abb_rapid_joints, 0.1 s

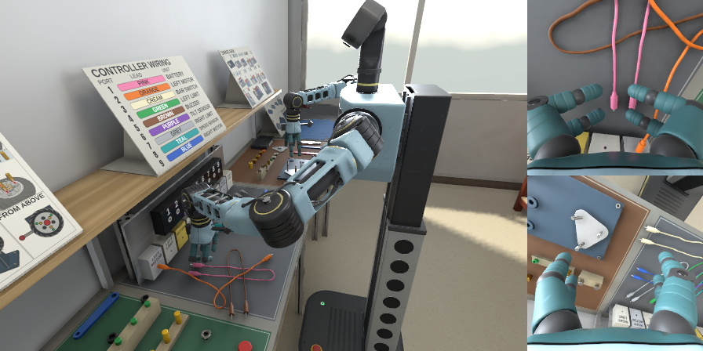R joints 49 92 -55 134 87 -85 -70, 335 -327 178, 0 0 -100, -39 92 0, 112, tips 19 -66 131, 19 66 131, -19 66 131, -19 -66 131. L joints 51 56 -67 91 69 -80 -47, 480 307 42, 0 0 -100, -17 99 0, 27, tips 19 22 109, 19 -22 109, -19 -21 109, -19 21 109. Torso joints 738. Base. Camera 94 920 660, 27 -86 -44, -96 -28 -4
T_ROB_R: MoveAbsJ [49.3,92.0,-55.5,134.2,86.6,-84.5,-70.3], vmax, fine, tool0;
T_ROB_R: g_MoveTo 111.7;
T_ROB_R: Set_thumb [18.6,-66.0,131.1];
T_ROB_R: Set_index [18.6,66.0,131.1];
T_ROB_R: Set_middle [-18.6,66.0,131.1];
T_ROB_R: Set_ring [-18.6,-66.0,131.1];
T_ROB_L: MoveAbsJ [51.4,55.6,-67.4,91.3,68.6,-80.3,-47.3], vmax, fine, tool0;
T_ROB_L: g_MoveTo 26.9;
T_ROB_L: Set_thumb [18.5,21.5,108.9];
T_ROB_L: Set_index [18.6,-21.5,108.9];
T_ROB_L: Set_middle [-18.6,-20.9,108.7];
T_ROB_L: Set_ring [-18.6,21.5,109.0];
Set_torso [737.7];
Set_base [0.0,0.0,0.0];

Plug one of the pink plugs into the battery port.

T_ROB_R: Set_thumb [18.6,-65.8,131.2];
T_ROB_R: Set_index [18.6,65.7,131.2];
T_ROB_R: Set_middle [-18.6,65.7,131.2];
T_ROB_R: Set_ring [-18.6,-65.7,131.2];
T_ROB_L: MoveAbsJ [50.7,55.4,-67.8,90.9,67.9,-79.0,-47.7], vmax, fine, tool0;
T_ROB_L: g_MoveTo 20.4;
T_ROB_L: Set_thumb [18.5,16.5,108.9];
T_ROB_L: Set_index [18.6,-16.5,108.9];
T_ROB_L: Set_middle [-18.6,-15.9,108.7];
T_ROB_L: Set_ring [-18.6,16.5,109.0];
